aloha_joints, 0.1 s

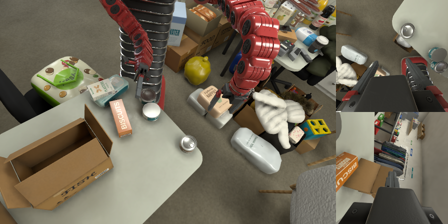R joints -38 -2 -20 30 -96 -8 -54, 576 38 928, 100 1 4, -4 29 96, 0. L joints 78 37 -36 2 20 -34 -3, 606 375 947, 0 0 -100, 0 -100 0, 80. Torso joints 622. Camera 1006 83 1531, -52 11 -85, -5 99 16
[1.358, 0.642, -0.623, 0.029, 0.346, -0.598, -0.052, 1.00, -0.662, -0.037, -0.341, 0.519, -1.676, -0.133, -0.947, 0.00, 0.622]

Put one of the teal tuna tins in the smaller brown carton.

[1.356, 0.642, -0.621, 0.029, 0.346, -0.599, -0.053, 1.00, -0.656, -0.038, -0.349, 0.519, -1.673, -0.128, -0.964, 0.00, 0.621]
